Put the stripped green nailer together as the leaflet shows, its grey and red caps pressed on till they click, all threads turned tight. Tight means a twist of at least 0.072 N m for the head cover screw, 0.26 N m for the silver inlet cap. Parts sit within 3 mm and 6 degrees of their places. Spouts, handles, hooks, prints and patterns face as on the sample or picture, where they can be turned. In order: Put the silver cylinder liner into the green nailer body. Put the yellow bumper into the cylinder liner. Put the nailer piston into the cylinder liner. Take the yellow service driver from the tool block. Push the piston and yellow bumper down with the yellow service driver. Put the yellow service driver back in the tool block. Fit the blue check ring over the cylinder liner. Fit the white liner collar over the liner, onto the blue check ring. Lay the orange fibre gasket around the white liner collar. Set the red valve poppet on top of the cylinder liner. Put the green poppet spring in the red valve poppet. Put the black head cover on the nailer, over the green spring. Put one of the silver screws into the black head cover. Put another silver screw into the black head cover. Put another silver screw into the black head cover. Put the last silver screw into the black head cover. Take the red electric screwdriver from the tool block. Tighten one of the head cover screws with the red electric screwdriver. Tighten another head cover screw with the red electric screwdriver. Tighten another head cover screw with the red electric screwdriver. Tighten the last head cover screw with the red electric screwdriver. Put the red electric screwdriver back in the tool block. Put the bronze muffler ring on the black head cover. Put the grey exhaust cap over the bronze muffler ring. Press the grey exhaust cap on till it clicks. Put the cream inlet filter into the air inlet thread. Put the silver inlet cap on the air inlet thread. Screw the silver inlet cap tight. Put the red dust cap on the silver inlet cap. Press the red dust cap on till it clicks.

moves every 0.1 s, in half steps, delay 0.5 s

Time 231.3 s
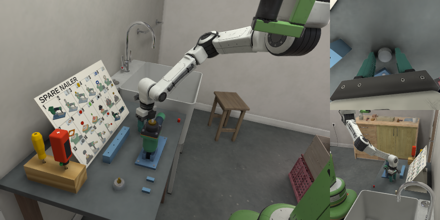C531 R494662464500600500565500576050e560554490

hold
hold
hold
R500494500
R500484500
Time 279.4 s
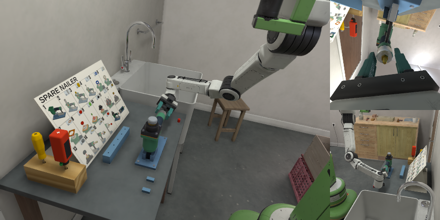C531 R513633457476500403589540478047e589595468

hold
hold
hold
hold
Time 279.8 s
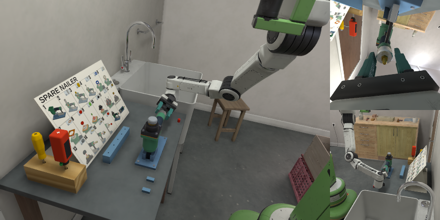C531 R513633457476500403588542478043e589595467

R500500500491500457500
R500500500480500413500e505488516
R500500500475500392500
R502500501473500391500e505482521
R502500501473500391500
R502500501474500390500e504480522
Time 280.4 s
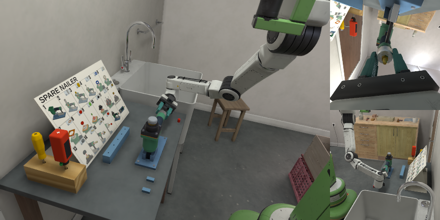C531 R512633457476500403589539478038e589595467

R503500499474500390500
R503500499473500391500e501476525
R503500499475500392500
R503500499473500391500
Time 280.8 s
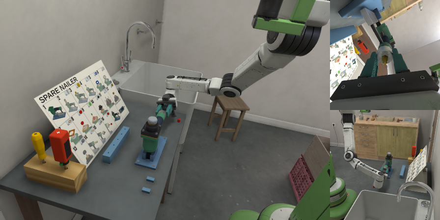C531 R512633457476500403590463477038e589593471

R503498499473500391500e494472524
R503498499473498391500
R504498500473498391500
R504498502473500391500
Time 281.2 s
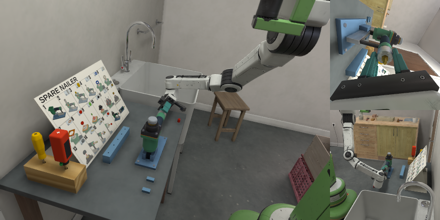C531 R512633457475500403536407491038e590589475

R504498502473500391500e498492508
R502498501473500391500e499498502
R502498501473500391500e500500500
R502498501473500391500e501502498
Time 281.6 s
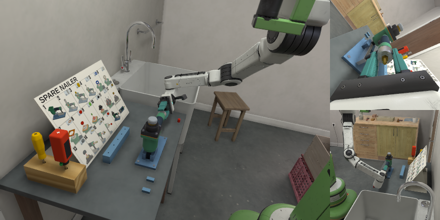C531 R512633457475500403460409510038e588583480

R502496501473500391500
R502496501473500391500e500496504
R502496501473502391500e502504501
R501498503474502397500e504504497
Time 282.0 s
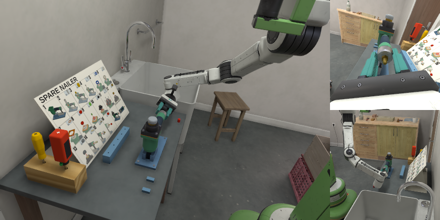C531 R512633457475501403408468523038e587581482

R501498503480502422500e502504496
R501498503486502448500
R501498503491500461500
R501498503492500464500
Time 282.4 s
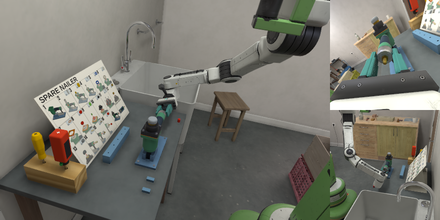C531 R512633456476501403414546522038e587581482

R501498503493500465500
R501498503492500467500
R501498503492500467500
R501498503492500464500
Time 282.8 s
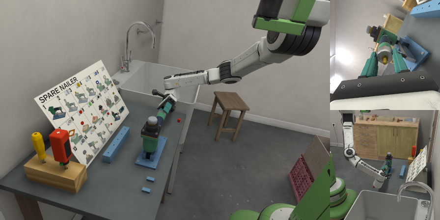C531 R512633456476500403449585513038e587581482

R501498503492500464500
R501498503493500465500
R501498503494500472500
R501498503496500482500
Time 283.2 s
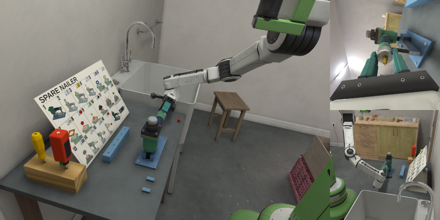C531 R512633456476500403471596507038e586580483

R501498503496500487500
R500500500500500500500
R500500500502500505500
hold
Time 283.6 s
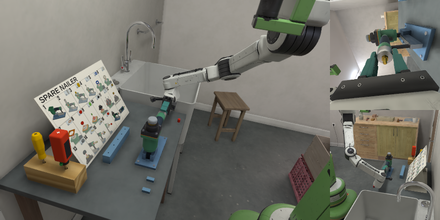C531 R513633456476501403495600502039e585578484

hold
hold
R500500500497500485500
R500500500493500470500
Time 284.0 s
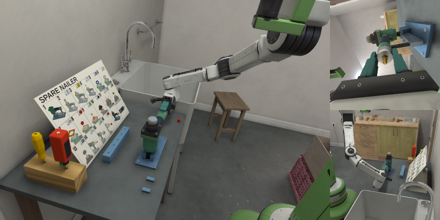C531 R512633456476501403500600501039e585578484

R500500500493500474500
R500500500497500487500
hold
hold
hold
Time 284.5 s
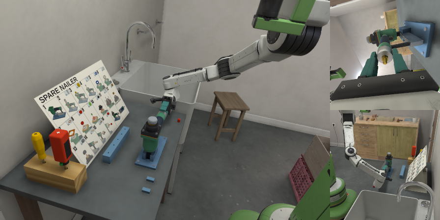C531 R512633456476501403502600500039e585578484

R500500500499500497510
R500500500499500497509
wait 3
R500498500501500498500
hold
hold
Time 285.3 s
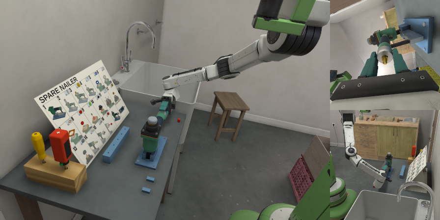C531 R512633456476500403513599497039e584577484

hold
R506500519
R509500534502498501482
R511500535511492506500
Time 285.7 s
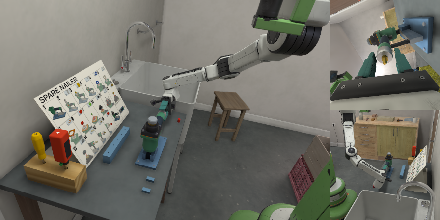C531 R512633456476500403514599497048e584577485

R510500523520484508500
R514496516526478511500
R518494514528476512500
R523500516529476513500e501460525
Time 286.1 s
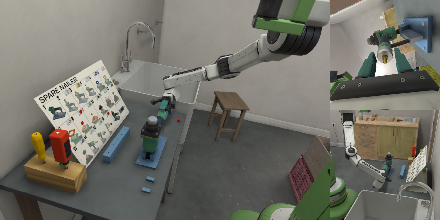C531 R513633457476501403514599497048e584577485

R526506520529476513500
R524510519528476512500
R519512515528478512500
R518512514530478511500
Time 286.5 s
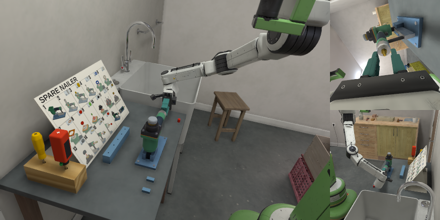C531 R515633463484510402510599508032e581572487

R517510515530476511500
R517510515528476512500
R519512516528476512500
R519512519529478513500
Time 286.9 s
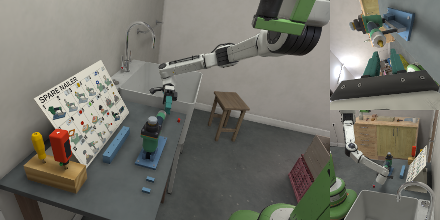C531 R520633467499529404497596529030e582565492

R519512521529478513500
R519514519528476512500
R519514521528476512500
R520512522530478511500e513464514
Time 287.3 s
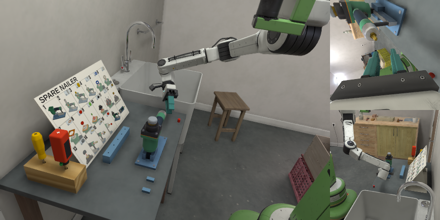C531 R524636470512551415481586548030e583559495

R519512524530478511500
R518512523528476512500
R516512522528476512500
R517510520528478512500
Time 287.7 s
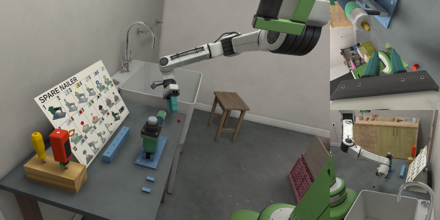C531 R528639474520568430465572560030e586553498

R516510522529478513500
R514510521529476513500
R512510520529476513500
R511510517528478512500
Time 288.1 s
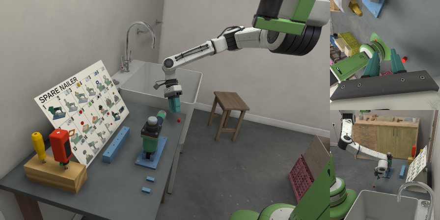C531 R532642479524583450448555566030e589546500

R510508519528478512500e524498501
R512510520528478512500e539524495
R514514521528478512500e551548488
R513518523528478512500e554556483
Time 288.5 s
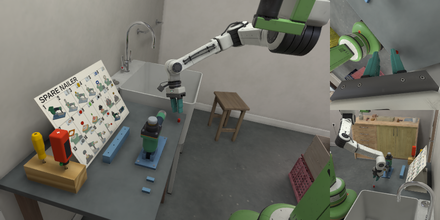C531 R535644484522593472433535565030e593541501

R513522523526480511500e549556480
R508526515519486507500e532546483
R503526506510492503500e516538486
R500516500
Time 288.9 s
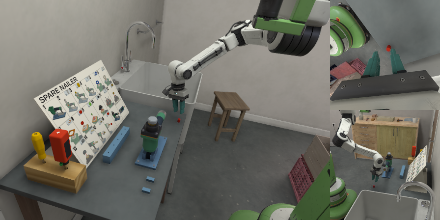C531 R537646488517598495421516558030e599541502

hold
hold
hold
R500516500502502501500e509528487
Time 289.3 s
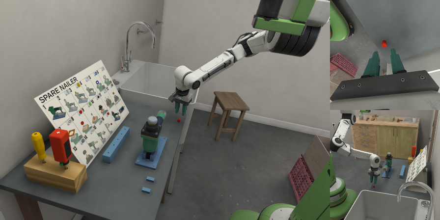C531 R540651492509599513413501549030e608552498

R502532501e517552475
R503540499e518560469
R502534501e513554471
R500520500e510534480
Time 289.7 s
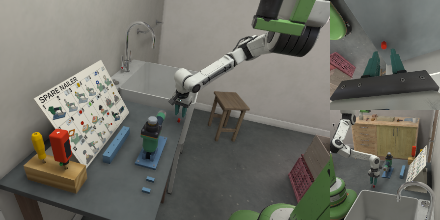C531 R540653492509598515412500547030e609555497

hold
hold
R500500500500500500477
hold
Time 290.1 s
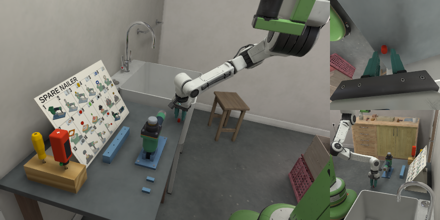C531 R540659492508598516412500548030e611563493

hold
hold
hold
hold
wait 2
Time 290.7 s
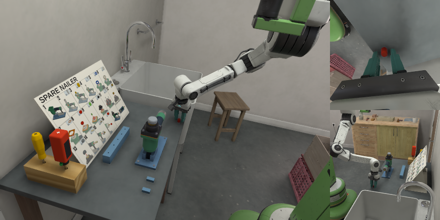C531 R540661492508598516412500548030e612568490

hold
hold
R500492500e506504497
R498486499497500501500e511510492
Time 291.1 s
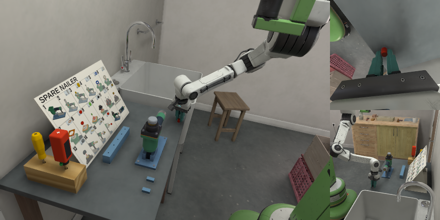C531 R540661492508598516412500548015e612568490

R494480495489500503500e519512490
R492478489479500505500e517504493
R484476483469500509500
R479476480463500510500
R479478480461500509500
R481482479461500509500
R483484480461500509500
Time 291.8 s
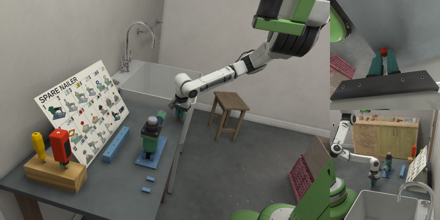C531 R539659492507599513412500548015e615569489

R483484480461500509500
R481482481461500509500
R481482481461500509500
R479480480461500509500e479508501
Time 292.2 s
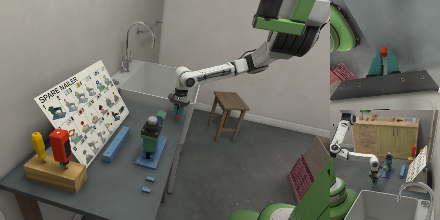C531 R536654488501599488412506547015e616568489

R479480480461500509500
R479478480461500509500
R477478479461500511500
R479478480461500509500
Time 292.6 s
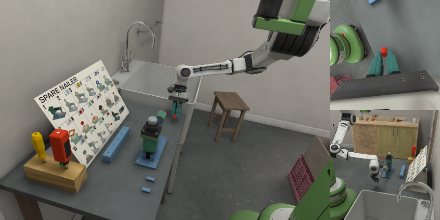C531 R532651484494592461411513544015e615569489

R481478481461500509500
R481480484461500509500
R481480484461500509500e454514492
R483480485461500509500e452506498
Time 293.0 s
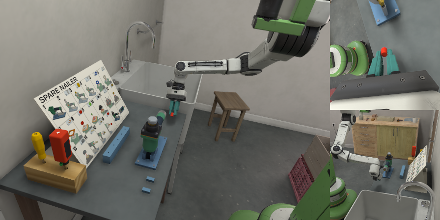C531 R527646480488577437410519540015e610572488

R485480485461500509500e449508494
R481478484463500510500
R477476479468500510500
R480480478477500506500
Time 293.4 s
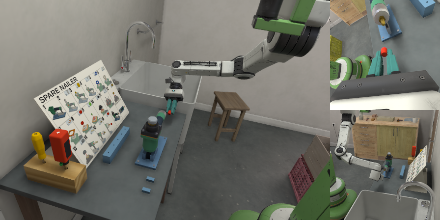C531 R523642476483556419409523534015e603577486

R486488479486498502500
R493494487493498501500
R498498495497500501500
hold
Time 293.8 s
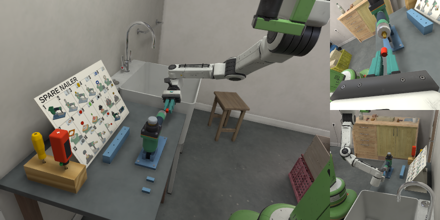C531 R519638472480530407407525527015e593579484

hold
hold
hold
hold
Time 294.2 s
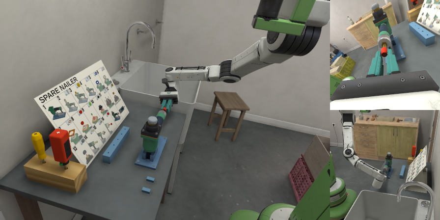C531 R516635469481518403406525523015e587581482

R498500499
R496500498
R497500494
R497498489
R497498487
R497498487
R497498487
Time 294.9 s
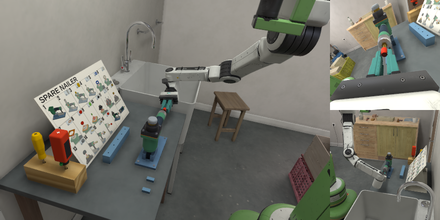C531 R516635468480517403406525524015e588581482

R497498485
R497498487
R497498487
R497498489500500500500
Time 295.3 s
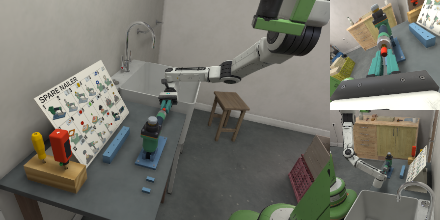C531 R515635467480517404406525524015e588581482

hold
hold
R497498492
R497500489
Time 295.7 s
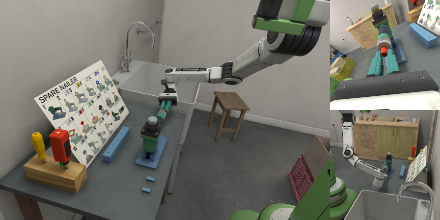C531 R515635464480517404406525524015e590582481

hold
hold
R498498495500500500500
R500498500500500500510
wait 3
R503502504
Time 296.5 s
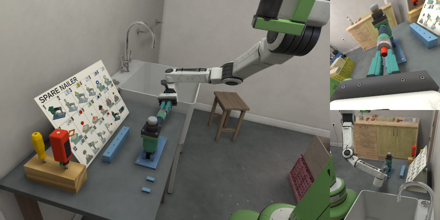C531 R515635464480518404406525524015e590583481

R506506514
R510508525
R506504519
R503502508
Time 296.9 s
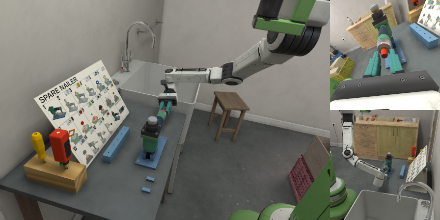C531 R514635463480518404406525524025e590583481

hold
R500498500500500500475
hold
hold
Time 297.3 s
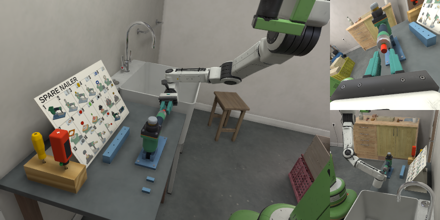C531 R516636467480518404406525524025e589582481

hold
hold
hold
R501500498
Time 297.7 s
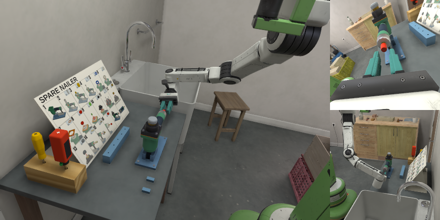C531 R516636467480518404406525524025e588582482

R498500490e504498502
R496500482
R494500477
R492500471
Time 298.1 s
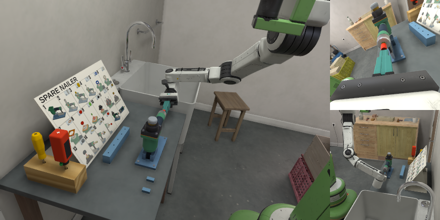C531 R516636467480518404406525524000e588582482

R494500472
hold
hold
R498500490
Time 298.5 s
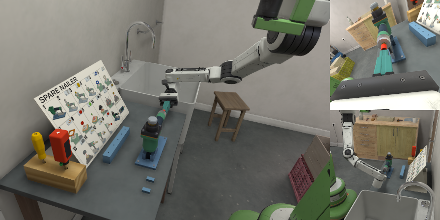C531 R516636467480518404406525525000e589581482

R501496507499498502540
R507476526500498500540
R510448541500498500540
R510426537500500500540e528466528
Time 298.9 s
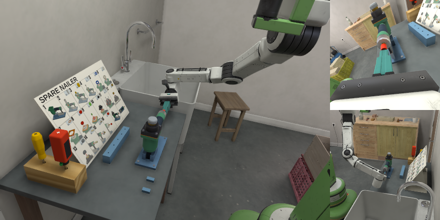C531 R516636466479518404407525526000e590582482

R506416519500500500540e540468527
R503432506500500500540
R501454503
R499476502
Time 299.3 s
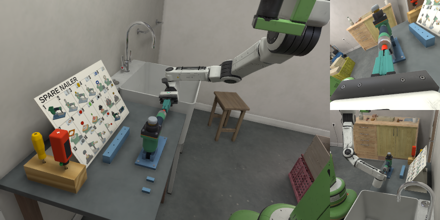C531 R516633469480518404406525524006e589581482

hold
hold
hold
hold
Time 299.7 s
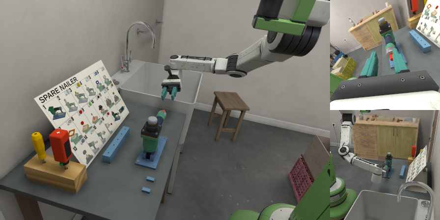C531 R517618473480518404406525524042e595575487

hold
hold
hold
hold
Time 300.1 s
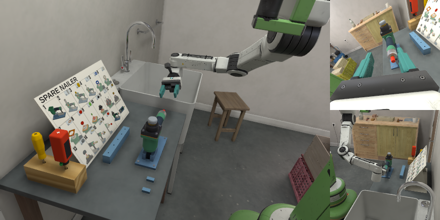C531 R517616474480518404406525524060e597574488

hold
hold
hold
hold
